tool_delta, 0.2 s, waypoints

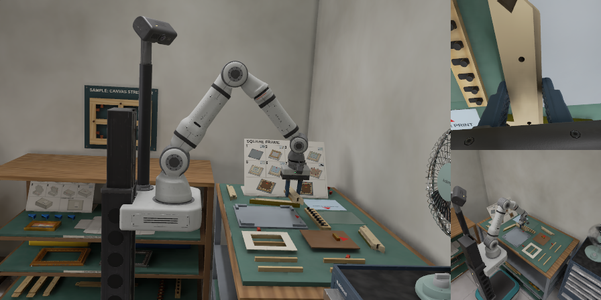R 302 445 1705, -1 98 20, -100 1 -7, 35. Base. Camera 567, 1 16 99, 100 -5 0

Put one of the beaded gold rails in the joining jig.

R501500505500500500486 B500500500
